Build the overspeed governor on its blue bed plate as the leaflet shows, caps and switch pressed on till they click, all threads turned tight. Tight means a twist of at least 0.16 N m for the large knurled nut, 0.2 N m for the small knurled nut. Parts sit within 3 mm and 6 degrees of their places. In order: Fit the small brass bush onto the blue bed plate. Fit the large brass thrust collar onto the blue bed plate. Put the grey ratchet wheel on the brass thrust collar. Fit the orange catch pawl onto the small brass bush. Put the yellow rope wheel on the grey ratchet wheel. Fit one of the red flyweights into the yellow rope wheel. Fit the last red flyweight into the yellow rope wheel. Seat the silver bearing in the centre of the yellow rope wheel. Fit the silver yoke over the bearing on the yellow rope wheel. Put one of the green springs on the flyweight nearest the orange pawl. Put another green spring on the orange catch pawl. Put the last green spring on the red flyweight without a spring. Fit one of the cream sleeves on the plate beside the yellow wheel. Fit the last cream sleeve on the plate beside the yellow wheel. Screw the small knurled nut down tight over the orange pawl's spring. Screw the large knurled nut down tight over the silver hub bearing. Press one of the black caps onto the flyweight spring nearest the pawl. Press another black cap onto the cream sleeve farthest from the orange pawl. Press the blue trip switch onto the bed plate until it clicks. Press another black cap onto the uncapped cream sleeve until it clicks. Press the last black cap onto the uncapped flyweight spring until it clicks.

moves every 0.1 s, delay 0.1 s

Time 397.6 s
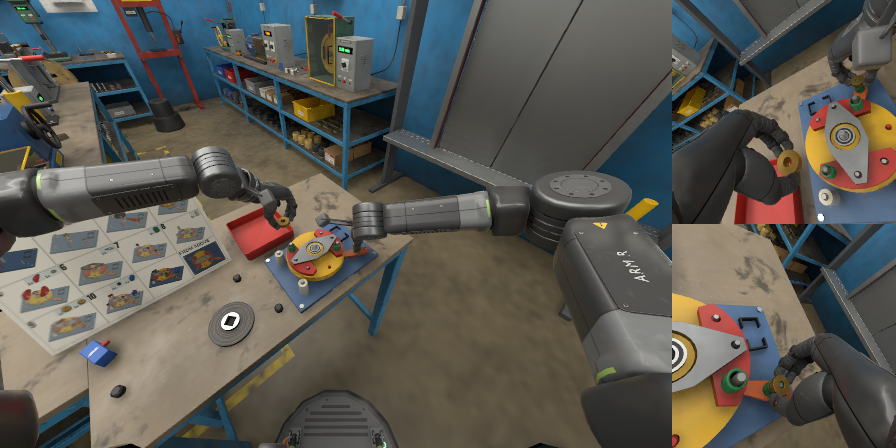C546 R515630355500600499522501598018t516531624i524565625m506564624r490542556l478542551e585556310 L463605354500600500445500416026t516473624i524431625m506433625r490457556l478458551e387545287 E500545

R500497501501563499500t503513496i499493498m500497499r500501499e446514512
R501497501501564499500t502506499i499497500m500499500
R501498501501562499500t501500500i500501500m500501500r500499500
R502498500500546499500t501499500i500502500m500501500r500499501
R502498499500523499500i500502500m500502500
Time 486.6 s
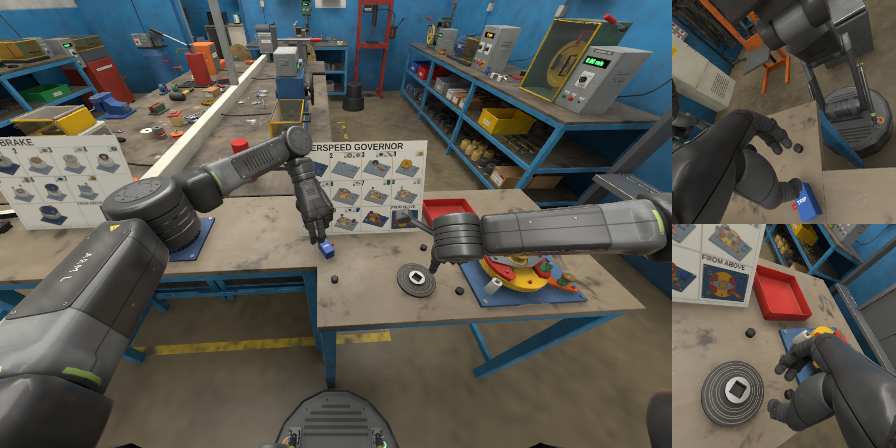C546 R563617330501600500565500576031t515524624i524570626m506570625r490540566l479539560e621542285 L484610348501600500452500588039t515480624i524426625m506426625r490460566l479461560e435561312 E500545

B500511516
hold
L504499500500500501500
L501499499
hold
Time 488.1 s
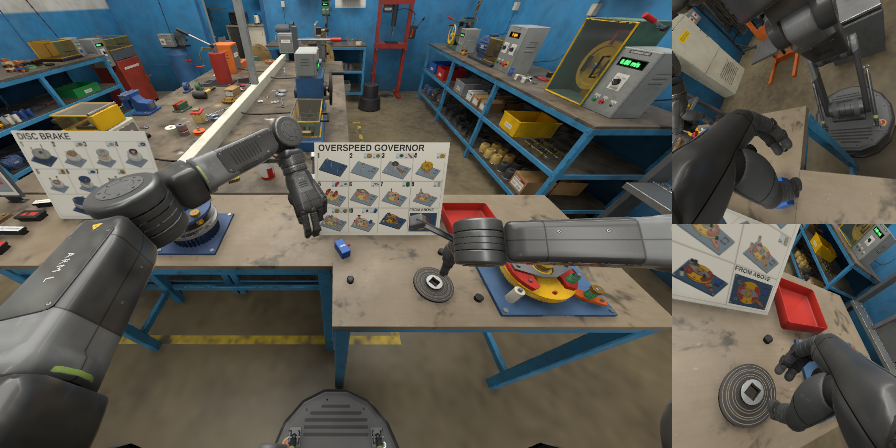C546 R570618328500600499555500584031t515523624i524570626m506570625r490540566l479539560e623543280 L478604349500600500444500583036t515478624i524427625m506427625r490460566l479461560e425559309 E500545

R553521482500464501500 L432493505500472500500t500493498i499505499m500504499r500500498l500500498e441498475
R550523484501466501500 L429497507500469499500t500499500i500501500m500501500r500499500l501500500e444499472
R540524488502473500500 L428500507500465499500t500495499i500503499m500503499r500500499l500500499e445502466
R526523492501483499500 L429500508500463500500t500503501i500499501m500500501r500500501l500500501e451500465
R512515496500491499500 L430500507500462500500e456501464
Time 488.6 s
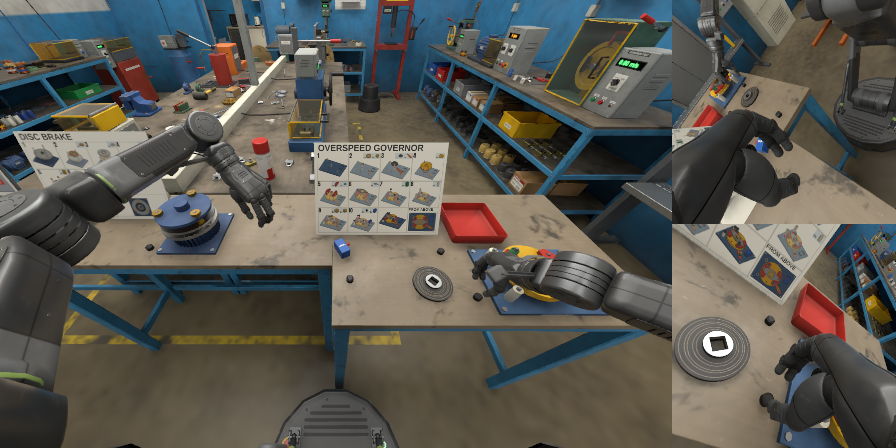C546 R594629322500600500504500600032t515523624i524570626m506570625r490540566l479539560e638556239 L444601352500600501409500542028t515473624i524431625m506431624r490460565l479461559e397557298 E500545

R503505499500497500500 L433500507500461500500m500499501e461500462
L434500506500461500500e466499463
L434499506500461500500e471497464
L435499506500460500500e475497465
Re501499501 L436499506500460500500e478497467
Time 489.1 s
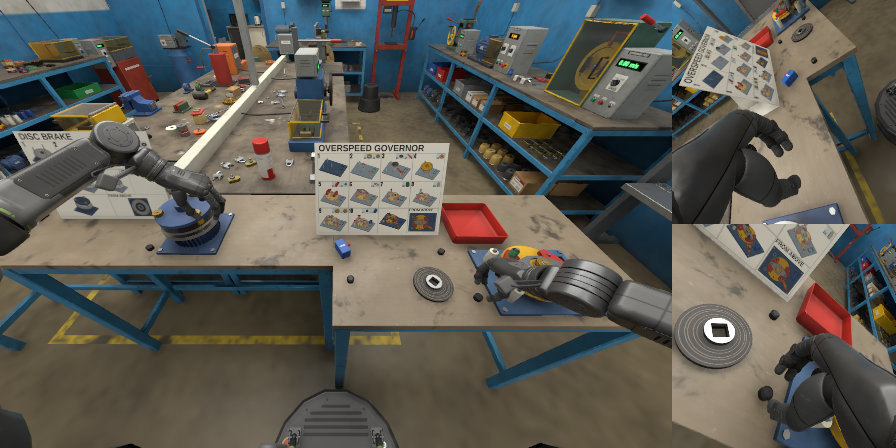C546 R596632321500600500499500600032t515523624i524570626m506570625r490540566l479539560e639557236 L410601355500600500403500474031t515476624i523430626m506430625r490460566l478461559e379557278 E500545

L437499506500461500500
L437499506501461501500
R501500500 L435500507500460501500
L433499507500460501500
L433500507500462500500
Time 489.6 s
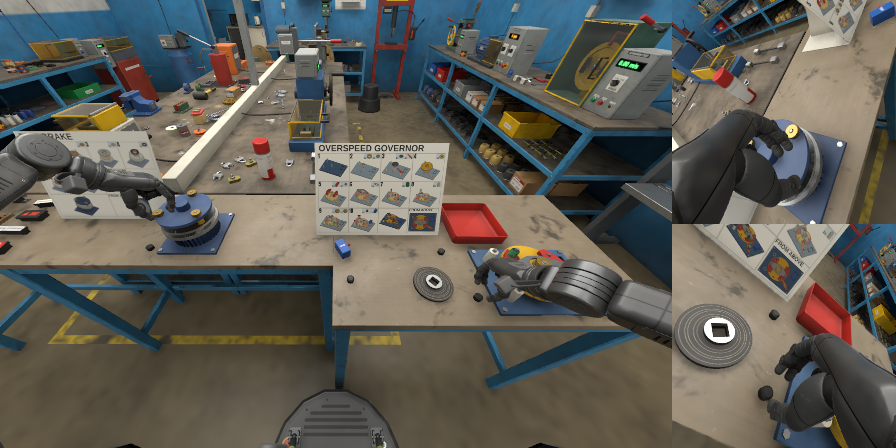C546 R596632321500600500499500600032t515523624i524570626m506570625r490540566l479539560e639557236 L377601358500600500443500418031t515476624i523430626m506430626r490460566l478461559e371556265 E500545

L434503507501463501500e497496496
L441518506500465501500
L451535505500467501500
L472553504500471501500
L489561502500474501500
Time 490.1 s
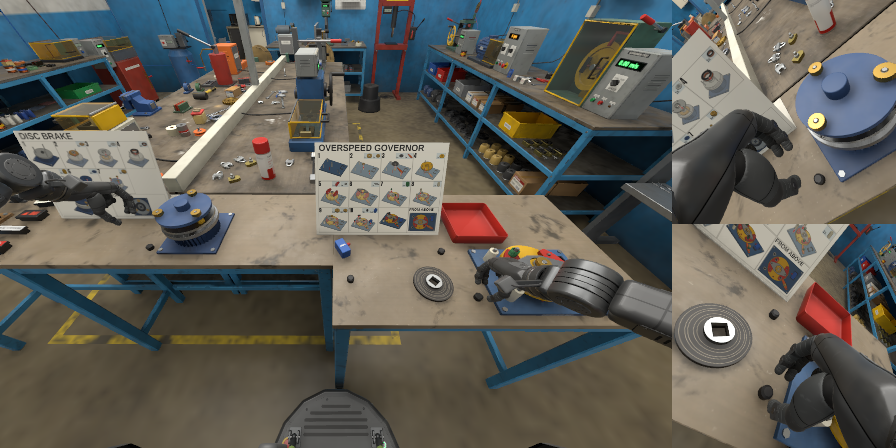C546 R596632321500600500499500600032t515523624i524570626m506570625r490540566l479539560e639557236 L348611360501600500502500400031t515476624i523430626m506430626r490460566l478461559e370556263 E500545

L501555501500481501500
L503544500500487501500
L503525500500493501500
L502509500
hold
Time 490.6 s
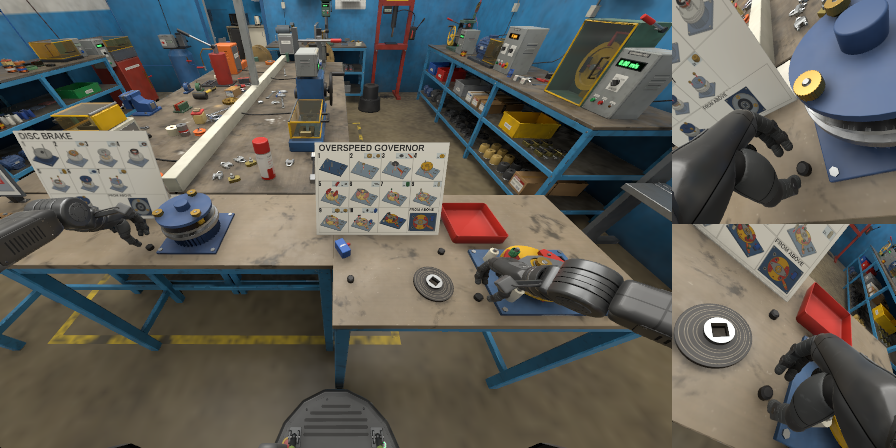C546 R596632321500600500499500600032t515523624i524570626m506570625r490540566l479539560e639557236 L346632360500600500528500404031t515476624i523430626m506430626r490460566l478461559e371563264 E500545

hold
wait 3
R500500500 L502499501
hold
R501500500
R501500500
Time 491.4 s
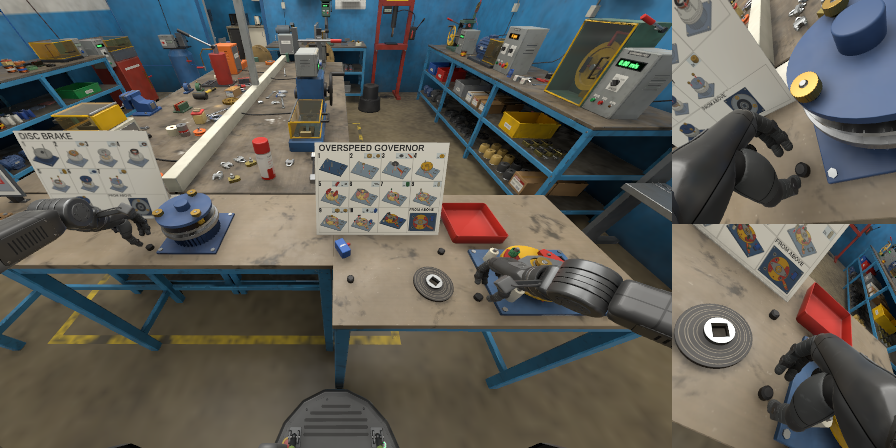C546 R596632322500600500499500600032t515523624i524570626m506570625r490540566l479539560e639557236 L347632361500600500527500404031t515476624i523430626m506430626r490460566l478461559e371563265 E500545

hold
hold
R501507500 L500507500
R501515501 L499515499
R501518501 L500519499e503506505
R501517501 L500516500501500500500e502504505
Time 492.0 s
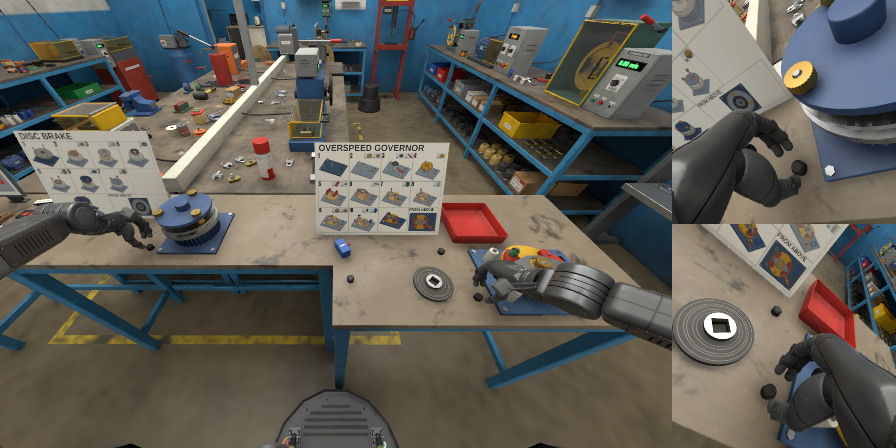C546 R597636322500600500499500600032t515523624i524570626m506570625r490540566l479539560e639557238 L347636361500600500527500404031t515476624i523430626m506430626r490460566l478461559e372564265 E500545

R501513500 L500513500
R500510499t500503500i500495499m500497500 L500509499t500497500i500504500m500503500
R500506499t500505500i500493499m500495500 L500506499t500495500i500507500m500505500
R501504499i500494500 L500503500t500495500i500507500m500505500
Rt500504500i500496500m500495500 Lt500496500i500507500m500506500
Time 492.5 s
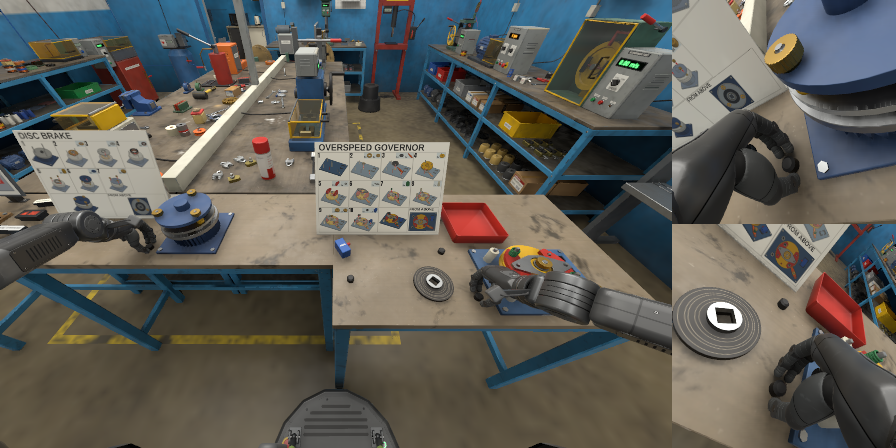C546 R597641322500600500499500600024t515527624i524565625m506566625r490540566l479539560e639556241 L347642361500600501527501404024t515473624i523435626m506433626r490460566l478461559e373566267 E500545

R500500500t500504500i500496500m500495500 Lt500496500i500507500m500505500
Rt500504500i500495500m500495500 Lt500496500i500507499m500506500
Rt500504500i500495500m500495500 Lt500501500i500502499m500506500
Rt501499500i499500500m500495500 Lm500506500
Rt501504499i499498499m500498499 Lt500495499i500504499m500501499
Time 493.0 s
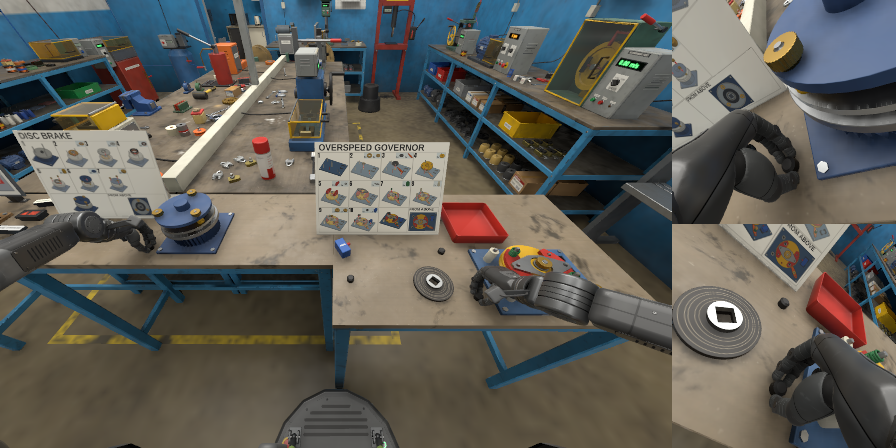C546 R597642322500600500499500600015t514530625i524560626m506560626r490540566l479539560e639556241 L347642361500600501527501404016t515472625i524440626m506441626r490460566l478461559e373566267 E500545

Rt501511497i499496498m500497498r500500498l500500498 Lt501488497i499506498m500501498r500500498l501500499
Rt501517495i499493498m500496497r500500497l501500497 Lt501485496i499507498m500502497r500500497l501500497
Rm500495497 Lt501487497m500504498
R500497500t501514496i499492498m500494497r500500497l501501497 L501497500i499507498r500500497l501500497
R500492500m500493497r500500497 L501492499i498508498r500500497
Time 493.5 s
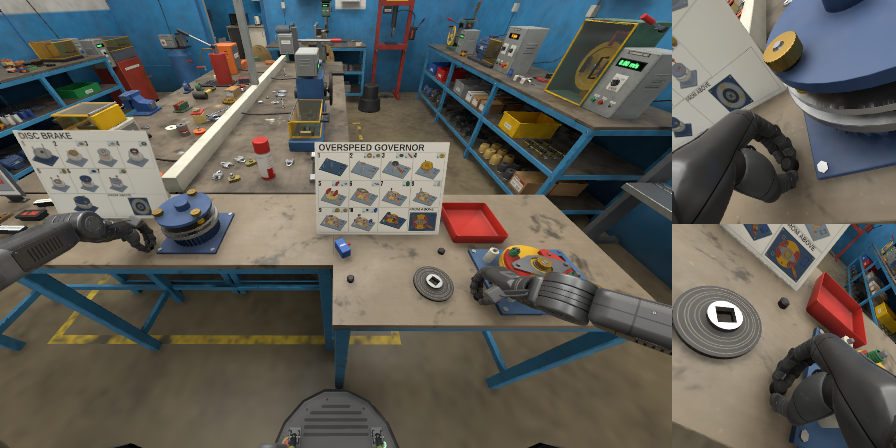C546 R597642322500600500499500600013t515532624i524560626m506560625r490540563l479539557e639556241 L347642361500600501527501404014t514469624i524441626m506441625r490460563l479461557e373566267 E500545

R501486500l500500498 L500485499m500505498l500500498
R501480500r500500497l500500498 L499478500t502488497r500500497l500500498
R500475499 L500472500500501500500l500500498
R500469500r500501497l500501498 L501466500500502500500r500499497l500499498
R501464500 L501461499500503500500t502487496i499509497l500499498
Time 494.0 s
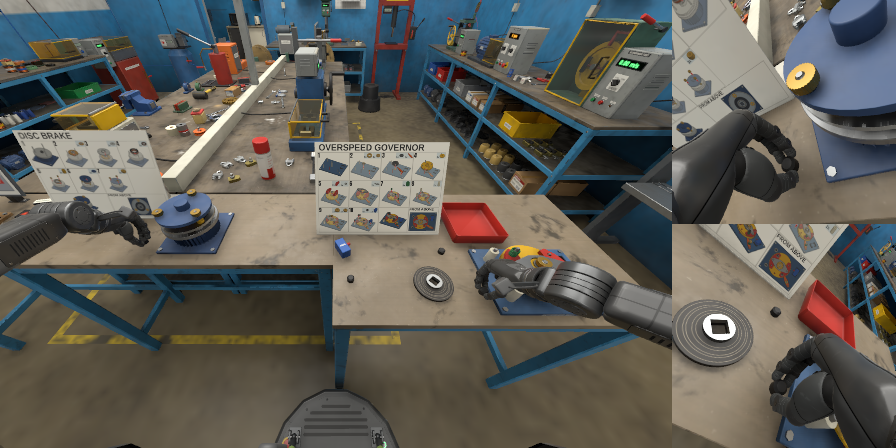C546 R597633322500600500500500600013t515532624i525559626m506560625r490540559l479540554e639557237 L347632361500600500527500404014t515470625i524441626m506441625r490460559l479461553e371563265 E500545

R503458500 L501455499500503500500
R511458500r500501499l500501498e500500484 L505451499500504500500t502486496i498509497m499506498r499499499l500499499
R526460501e500500482 L512446499500505500500
R542471503e499502479 L527449498500506499500r500499499l500499499
R556485504m500494498r499501499 L543458497499507500500t503485496i498510496r500499499
